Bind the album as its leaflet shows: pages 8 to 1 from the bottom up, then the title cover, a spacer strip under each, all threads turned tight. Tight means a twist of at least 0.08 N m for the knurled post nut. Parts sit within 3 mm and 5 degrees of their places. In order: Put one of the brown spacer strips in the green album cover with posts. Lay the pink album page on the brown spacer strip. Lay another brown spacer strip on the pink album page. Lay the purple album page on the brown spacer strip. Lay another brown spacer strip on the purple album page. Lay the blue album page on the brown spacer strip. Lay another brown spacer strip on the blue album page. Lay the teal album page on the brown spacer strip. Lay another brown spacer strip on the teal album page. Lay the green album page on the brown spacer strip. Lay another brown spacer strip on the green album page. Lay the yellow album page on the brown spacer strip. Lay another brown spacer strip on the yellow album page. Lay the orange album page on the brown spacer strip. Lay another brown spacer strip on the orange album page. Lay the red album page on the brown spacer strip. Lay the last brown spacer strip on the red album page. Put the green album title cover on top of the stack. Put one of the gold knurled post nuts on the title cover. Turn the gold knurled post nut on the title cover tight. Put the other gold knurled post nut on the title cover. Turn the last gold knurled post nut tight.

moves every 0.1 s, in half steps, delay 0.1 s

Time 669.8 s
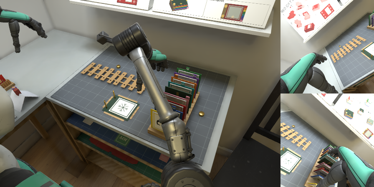C545 R501602371499600499550501587096t515488623i521606624m504606625r487607622l472604602e517597282 L392584408499600500450499413096t515512623i521394624m504394625r487393622l472396602e310583378

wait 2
Li501500500r500511501l500502501
Li502500500m501500500r500542494l502524507
Lm502500500r502564467l506554496
Li502500500r503553448l507562468
Lr502525453l504540454
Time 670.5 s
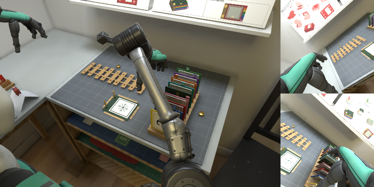C545 R501602371499600499550501587096t515488623i521606624m504606625r487607622l472604602e517597282 L392584408499600500450499413096t515512623i523395624m505394625r488435615l474421609e310583378

Ll502513464
Lr500500492
hold
Rm500498500 Lr500500498l501500498
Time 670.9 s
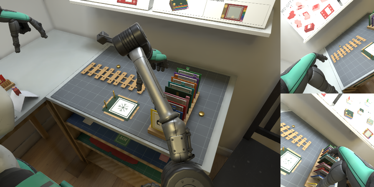C545 R501602371499600499550501587096t515488623i521606624m504606625r487607622l472604602e517597282 L392584408499600500450499413096t515512623i524395624m506394625r490460568l478461564e310583378

Ri498500500m500481499r500489501l500498501
Ri496500500m500456485r500458494l502476507 Ll500500498
Ri495500500m502444462r502436467l506446496 Ll500500498
Rm502457456r503447447l507438468
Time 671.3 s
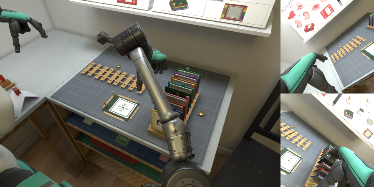C545 R501602371499600499550501587087t515488623i518605624m504574619r487580621l473591608e517597282 L392584408499600500450499413096t515512623i524395624m506394625r490460566l479461562e310583378

Ri498500500m502480467r502475452l504460454 Ll500500498
Rm501495486
Rm500498493l501500485
Rm500500495r500500498l501500497
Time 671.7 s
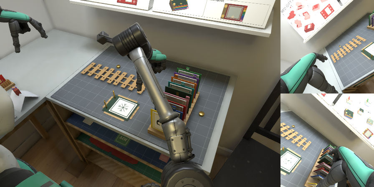C545 R501602371499600499550501587072t515488623i516605624m506543578r490540567l478539564e517597282 L392584408499600500450499413096t515512623i524395624m506394625r490460566l478461559e310583378

R499492497l501500498 L499492497e513512516
R497476497e497496507 L500478496e532526537
R499466497r500500499l500500498e494490510 L499470497500500500500e546530545
R500476500500500500500l500500498e492490508 L500476500e550534541
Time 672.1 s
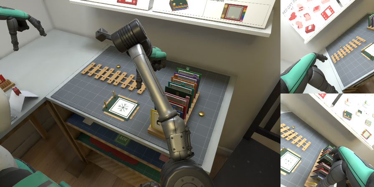C545 R501597370499600500550501587072t515488623i516605624m506543574r490540566l479539562e516596284 L392580408500600500450500413096t515512623i524395624m506394625r490460566l478461559e316587384

R501494503e496496505 L501492503e545536532
Re500504504 L501504503e528530516
hold
hold
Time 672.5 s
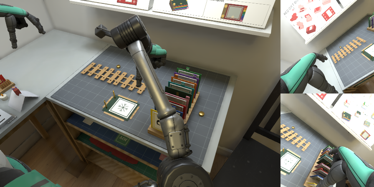C545 R501597371499600499550501587072t515488623i516605624m506543574r490540566l478539560e516595284 L392579408500600500450500413096t515512623i524395624m506394625r490460566l478461559e322592388

hold
L499498497
B503497494
B509490483
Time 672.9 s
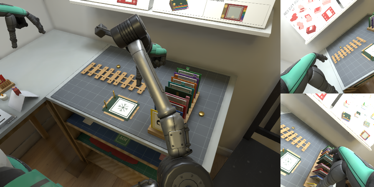C545 R501596371499600500550501587072t515488623i516605624m506543574r490540566l478539560e516595284 L392579408499600500450500413096t515512623i524395624m506394625r490460566l478461559e322592388

B516481471
B523474459
L512500498499500502500 B528468450
R507502499 L507498499 B530464443
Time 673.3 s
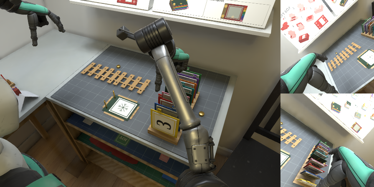C545 R521596361500600499558501581072t515488623i516605624m506543574r490540566l478539560e525595276 L416579410500600500442500418096t515512623i524395624m506394625r490460566l478461559e340592395

B532462439
B532461438
L499498497 B531462440
B529465445
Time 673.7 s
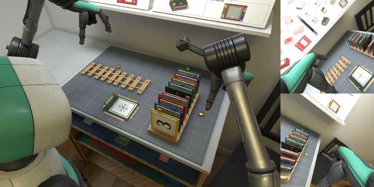C545 R556597339499600500572501569072t515488623i516605624m506543574r490540566l478539560e544595255 L461579405499600500429499430096t515512623i524395624m506394625r490460566l478461559e383592404

B525471453
B520477463
B514485474
B507493487
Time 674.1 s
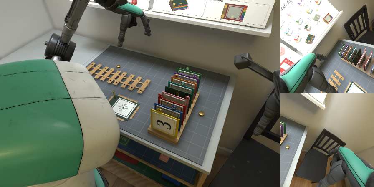C545 R578597319499600500580501560072t515488623i516605624m506543574r490540566l478539560e555595235 L493579397499600500420499440096t515512623i524395624m506394625r490460566l478461559e417592406

hold
hold
hold
hold
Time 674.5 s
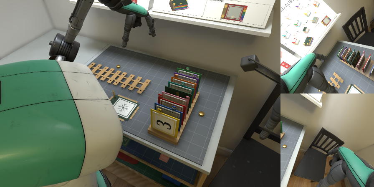C545 R578596318499600500581501559072t515488623i516605624m506543574r490540566l478539560e557595232 L494579397499600500419499441096t515512623i524395624m506394625r490460566l478461559e423592406

hold
hold
hold
hold
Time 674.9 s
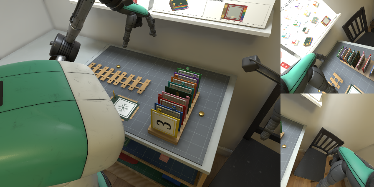C545 R579597317499600500581501559072t515488623i516605624m506543574r490540566l478539560e557595232 L495579396499600500419499441096t515512623i524395624m506394625r490460566l478461559e423592406

hold
hold
R490506513505496504500t500504501i499497501 L493516506502506496500t500496501i500507501m500504500e469510502
R477512529509492510500t500509501i499491501 L485536515505514493500t500491501i500512501m500509500e432520502
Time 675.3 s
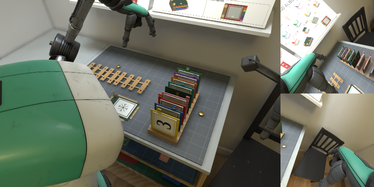C545 R579597318498600501580501559071t515488623i515605624m506543574r490540566l478539560e557596232 L495580397500600500418500442096t515512623i524396625m506394625r490460566l478461559e420592407

R461520547513488516500t500511501i500489501 L473558528506524490500t500489501i500514501m500512500e396534495
R452524558518486520500t500513500i500488500 L468574534505530487500t500487500i500512500m500512500e372544484
R450530563521484522500t500512500i500488500 L468580536506532485500t500488500i500511500m500512500e367538466
R449532565521484522500t500513500i500487500 L470582535507534488500t500487500i500511500m500512500
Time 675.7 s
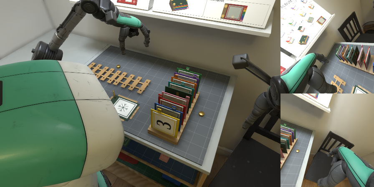C545 R570601328486599510575504566051t515501624i515592625m506543574r490540566l478539560e558599235 L490593402508600504410508457074t515499624i524411626m506407625r490460566l478461559e403598405

R451530564521482522500t500514500i500486500 L476580536506534490500t500486500i500511500m500512500
R451532564521482522500t500513500i500487500 L480582537504534491500t500487500i500512500m500512500
R457532562521482522500t500511500i500488500 L487580536502536494500t500489500i500505500m500512500
R459532561521482522500t500509500i500488500 L496576535501536498500t500498500i500505500m500505500
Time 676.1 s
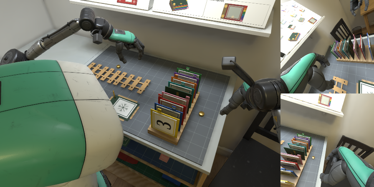C545 R559608343469592522565504576028t515517624i515575625m506543574r490540566l478539560e558606240 L485610410515599505403516482044t515483624i524425626m506422625r490460566l478461559e379599395

R465532557521484522500t500508500i500488500 L506570533501536503500t500498500m500505500
R468534556521484522500t500509500i500490500 L511566531501536507500t500502500i500501500m500501500
R466538555521484522500t500509500i500495500 L517560527501536509500t500496499i500503499m500503499r500500499
R462544554519486521500t500501499i500497499 L522554524501536509500t500499500i500501500m500501500r501500500
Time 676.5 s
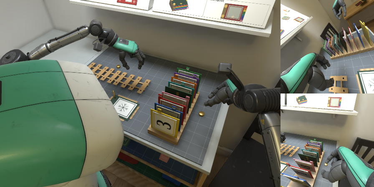C545 R549616357449580531553501585009t515529624i515562625m506543574r490540566l478539560e557617246 L487626417512599500401512511037t515481624i524428625m506428625r490460566l478461559e381601396

R460546544513490516500t500505498i501492498m500500499r500501499l501500498 L528550522502536512500t500498500i500502500r501500500
R465540531507494509500t500503500i500499500m500500501r500501500l501500499 L530550521504534512500t500494500i500503500m500503500r500500499l501499499
R478526517t500503500i500498500m500501500 L533558520504534512500t500499500i500501500m501500500r499500500l501500500
R489514506502500501500t501506499i501496499m500500498r500500498l500501498 L531568519504532512500i500499500
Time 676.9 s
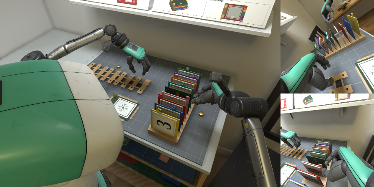C545 R542623364441574532548500588004t515532624i516558625m506543574r490541565l479539559e556623249 L492636421505600499406505534031t515477624i524431625m506430625r490460565l479461559e391606401

Rt500500501i500502501m500500501r500500501l500500501 L522568514502524510500m500498500r500500501l500500501
Rt500502500i500499500m500499500r500499500l500500501 L514560508502514505500e526512506
Rt499498501i499505501m500500501r500500502 L505540504i500499500
L499518502
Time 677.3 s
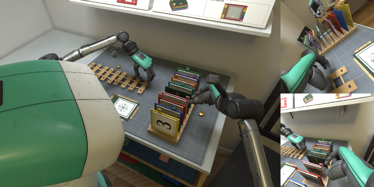C545 R542625365441574533549500587002t515534624i516558625m506543574r490540566l479539560e556624249 L496650424499600500412499548034t515478624i524429625m506429625r490460566l479461560e402612405

L498506499500500500500
hold
hold
hold
hold
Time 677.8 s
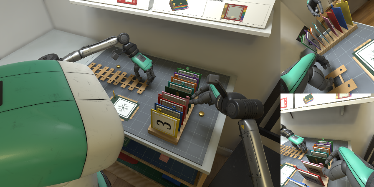C545 R542624365441574533549500587004t515533624i516560625m506544574r490540566l479539560e556624249 L496651424499600500412499548034t515478624i524429625m506428625r490460566l479461560e402612405

hold
L501512498501500498500
L503526497
L501534498
L500532500
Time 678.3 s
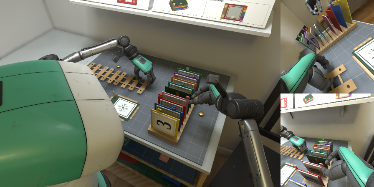C545 R542624364441574533549500587004t515533624i516560625m506544574r490540566l479539560e556624249 L496656424500600500412500548034t515478624i524429625m506428625r490460566l479461560e401613405

L500528500
L500520500t500498500i500503500m500502500
L498514499t500496500i500505500m500505500
L500508500t500496500i500505500
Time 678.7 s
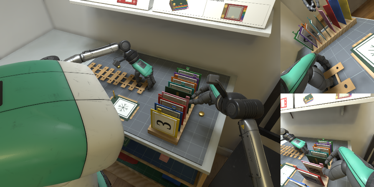C545 R542624365441574533549500587004t515533624i516560625m506544574r490540566l479539560e556624249 L496661424500600500412500548031t515476624i524431625m506430625r490460566l479461560e401614404

Lt500496500i500505500m500505500
L500502500t500496500i500505500m500504500
Lt500496500
Lt500496500
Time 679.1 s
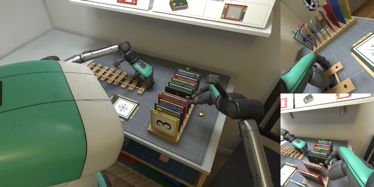C545 R542624364441574533549500587004t515533624i516560625m506544574r490540566l479539560e556624249 L497661424500600500412500548023t515473624i524434626m506435625r490460566l479461560e401614404

Lt500496499i499504499m500502499r500500499l500500499
Lt500492498i499506498m500504498r500500497l500500497
L498496499t501488497i499508498m500506498l501500497
L498488499i499507498r500500497
L494468498t501488497m500506498r500500497l501499498
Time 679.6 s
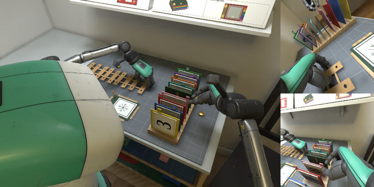C545 R542625364441574533549500587004t515533624i516560625m506544574r490540566l479539560e556624249 L496661424500600500412500548020t515471624i524436625m506436625r490460564l479461557e401614404

L484450491r500500497l501500498
L462440478r500500497l500500498
L442442463r500500497l500500498
L425452456
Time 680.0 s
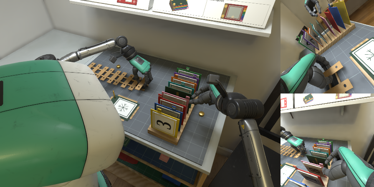C545 R542625365441574533549500587004t515533624i516560625m506544574r490540566l479539560e556624249 L493652422500600501412500548020t515471624i524437625m506437625r490460561l479460555e397611403

L419466451r500499497l500499498
L415478449
L413484449
L411492448r499499499l500499498e422452433
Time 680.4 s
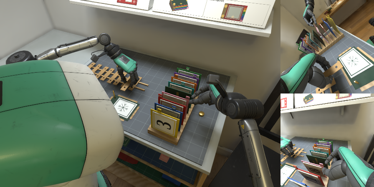C545 R542624365441574533549500587004t515533624i516560625m506544574r490540566l479539560e556624249 L476644412500600501412500548020t515471624i524437625m506437625r490459558l479460553e379601395

L415500449e429458427
L431512458
L450524470r500499499
L474522485
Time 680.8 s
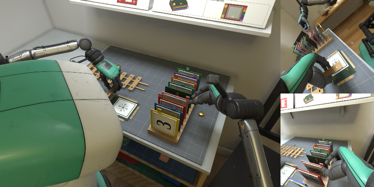C545 R542625364441574533549500587004t515533624i516560625m506544574r490540566l479539560e556624249 L459644401500600501412500548020t515471624i524437625m506437625r490459557l478459551e364592380

L490516494
hold
hold
hold
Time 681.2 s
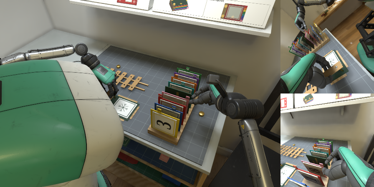C545 R542624365441574533549500587004t515533624i516560625m506544574r490540566l479539560e556624249 L455647399500600500412500548020t515471624i524437625m506437625r490458556l478459551e362590377

R495504502 L503502499504504502500
R489508506 L503506497506506502500
R484514508 L502508496
R483518510 L501510498
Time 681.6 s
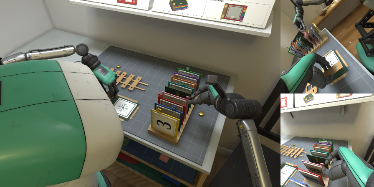C545 R541625365441574533549500587004t515533624i516560625m506544574r490540566l479539560e555624249 L456648399499600502414498550020t515471624i524437625m506437625r490458556l478459551e363590378

R484520508 L500512500
R486518507t500503500i500498500 L500516500
R490514504t500505500i500496500 L500522500
R492508503 L498526499
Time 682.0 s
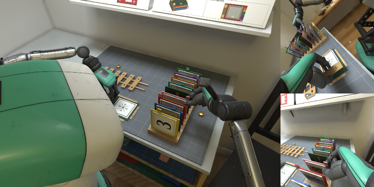C545 R537629367441574533549500587004t515534624i516560625m506544574r490540566l479539560e555626250 L456651399499600503414498550020t515471624i524437625m506437625r490458556l478459551e363590378

Rt500504500i500496500 L498526499
Rt500504500i501496500 L498526499t501491498i500504499m500504499r500499500
R500500500t500504500i501496500 L500524500t500497500i500501500m500501500
Rt500502499i500497499 L500522500t500501500i500499500m500499500r500501500
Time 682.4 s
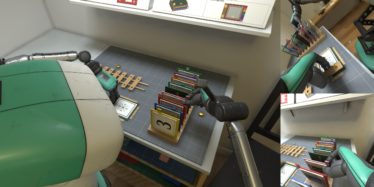C545 R536630367441574533549500587000t515538625i516556626m506544574r490540566l479539560e555627251 L456657399499600502414498550020t515471624i524437625m506437625r490458556l478459551e364591379

Rt501507497i501493497m500500498r500500498l500500498 Lt500501500i500499500m500499500r500501500
Rt501512495i502488495m500500497r500500497l501500497 L500504500t500502500i500498500m500498500
Rm500500497 Lt500502500i500497500m500497500
Rt501512496m500500497r500500497l501501497 L500498500t500505500i500493500m500494500r500500501l500501501
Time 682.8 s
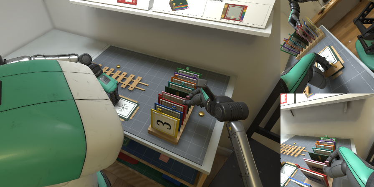C545 R536631368441574533549500587000t515539624i516555625m506544572r490540565l479539558e555627251 L456660399499600503414498550023t515473625i524436625m506435625r490458556l478459551e364591379

R500496500m500500497r500500497 L500484500t500504500i500492500r500502503l501503503
R500490500m500500497l500500498 L502464501i500491500r500501506l500502505
R500484500m500500497r500500497l500500498 L507430505i500497500r500501504
R498478499 L514410514i500501500m500499500r500500503l500500503
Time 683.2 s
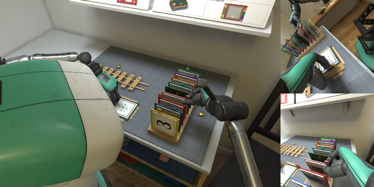C545 R536630368441574533549500587000t515540624i517555625m506544569r490540561l479540555e555626251 L456656399499600503414498550034t515478625i524428625m506429625r490460559l479461553e363590379

R498474499m500500497r500501497l500501498 L536430539r500500502l500499503
R500470500 L560466564498500499500r500500502
R502472501m500500497r500501498l500501498 L575494579496498498500r500500502l501500502
R502476501 L578508583r500500502
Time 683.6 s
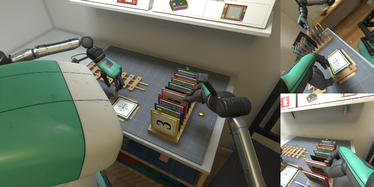C545 R536625367441574533549500587000t515540624i517555625m506544566r490541558l478541553e555624252 L463642407499600502414498550034t515478625i524429625m507429625r490460563l478460557e369594386

R500482500m500501498r500501498l500501498 L577516580500498500500r500500502l501500501
R501488498 L572520576500498500500r500500502l500500501
R501494498 L559530561
L542536546
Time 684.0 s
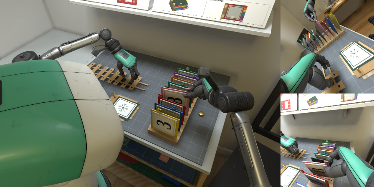C545 R536621368441574533549500587000t515540624i517555625m506545563r490542556l478542551e556622253 L481646426499600500413500549034t515478625i524429625m507429625r490460565l479461559e391608401

L522530524
R498498499 L507518509
L499508502501498498500
hold
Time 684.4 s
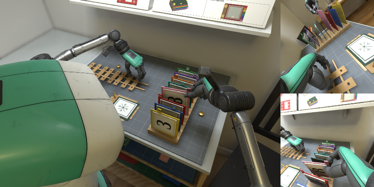C545 R536621368441574533549500587000t515540624i517555625m506545563r490542556l478542551e556622253 L485651430499600500413499549034t515478625i524429625m507429625r490460566l479461559e395610403

L500500500500500500500
hold
hold
L499512497
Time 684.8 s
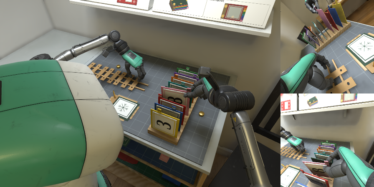C545 R536621368441574533549500587000t515540624i517555625m506545563r490542556l478542551e556622253 L485651430500600500413500549034t515478625i524429625m507429625r490460566l479461559e395611403

L499526497
L498534499
R500496500t503511496r499501500 L498534499
R497478503499502502500 L498528499
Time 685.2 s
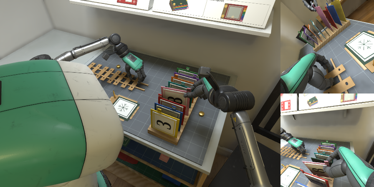C545 R536620368441574533549500587000t515540624i517555625m506545563r490542556l478542551e556622253 L485656430500600500413500549034t515478625i524429625m507429625r490460566l479461559e395611403

R491456507498504506500 L500520500t500497500i500502500m500503500
R478442517498512514500 L500512500t500494500i500504500m500505500
R464442528496518524500 L500508500i500505500m500505500
R457456536497522529500 Lt500495500i500505500m500505500
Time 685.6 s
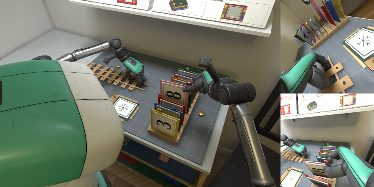C545 R534613369439571535552504585000t516540624i517555625m506545563r490543556l478542551e556619256 L485661430500600500413500549030t515476625i524431625m506431625r490460566l479461559e394612402

R456472538497524529500 Lt500498500i500502500m500501500
R459484537498524530500 Lt500494498i500502499m500502499
R459488535498524530500 Lt501488497i499504499m500505498r500500497l500500498
R456494532497524529500 Lt501485496i499505499m500506498l501500497
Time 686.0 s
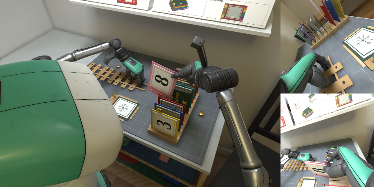C545 R525605378432558544564518575000t516540624i517555625m506545563r490543556l478542551e555616264 L485661430500600500413500549024t515473625i524435625m506435625r490460566l479461559e394612402

R455496529497526529500 L501500498500498500500i499505499r500500497
R454498526497526529500 L501496498r500500497l501499497
R456500523494524530500 L498488499500500500500m499506498r500500497
R456504518494524530500 L486468498t501489497i499505498l500500498
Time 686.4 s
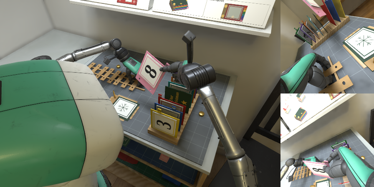C545 R515604385430545556571534562000t516540624i517555625m506545563r490543556l478542551e553616271 L485661430499600500412499548020t515470624i523435625m507436625r490460562l479460556e394612402

R455508514493526527500 L469450496r500500497l500500498
R453510509493526527500 L438446492
R453510504493526527500 L411452489
R452514500491526527500 L395462487i500505499r500499498l500499498
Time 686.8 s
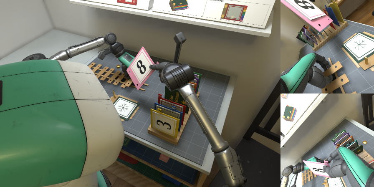C545 R506605388433534566572552546000t516540624i517555625m506545563r490543556l478542551e550617276 L478652429500600501412499548020t515470624i523436624m506436625r490460559l479460554e388607400

R453518498489526526500 L391472485e423446446
R457522495488526528500 L389480486
R458524491490524528500 L391484487r499499499l500499499
R460528488490524528500 L405490489
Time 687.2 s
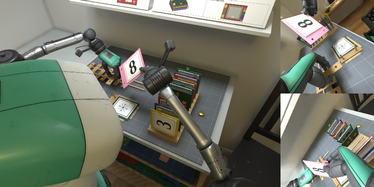C545 R496609388442526577566571526000t516540624i517555625m506545563r490543556l478542551e546621282 L453645426500600501412500548020t515470624i524435625m506436625r491459557l478459552e369593385

R460530486490524528500 L426494491
R463532485490524528500 L455496494t500489497r500498499
R464534483492522529500 L477498497
R467536480492522529500 L492500499
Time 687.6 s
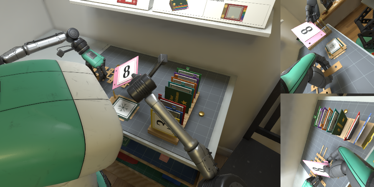C545 R489615386451521585555583512000t516540624i517555625m506545563r490543556l478542551e543624285 L440644424500600501412500548020t515470624i524435625m506436625r490458556l478458551e364590379

R469538476491522531500e496516498
R470540474491520531500e498514495
R472544473491520531500
R472550473491520531500
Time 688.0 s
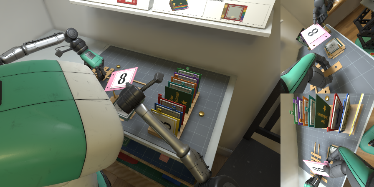C545 R482623381461516591536593499000t516540624i517555625m506545563r490543556l478542551e541629285 L439644424500600500412500548020t515470624i524436625m506436625r490457556l478458551e363590379

R470556474490520528500
R476558479493516523500
R483556484495512517500
R492540492498506510500
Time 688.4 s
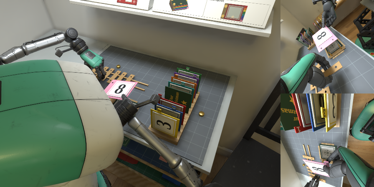C545 R477635376471515594516598489000t516540624i517555625m506545563r490543556l478542551e537639282 L439644424500600500412500548020t515470624i524436625m506436625r490457556l478458551e363590379

R499520497
R500506500500500500500
hold
hold
